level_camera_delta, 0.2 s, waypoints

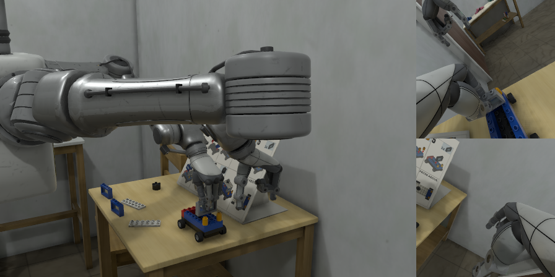R 112 371 874, -4 100 8, 88 0 47, 56, tips 11 2 134, 16 100 136, 7 47 80, -11 43 71. L -5 476 1067, 4 100 -2, -58 4 82, 0, tips 18 -45 133, 18 -56 135, 7 -49 68, -11 -47 60. Base. Camera 566, 0 25 97, 100 0 0

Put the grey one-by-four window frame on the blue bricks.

R500500501500500500499t500500500i500501500m500500500r500500500 L500508502500500499500t505462478i508538475m500500500r500501501 B500499500
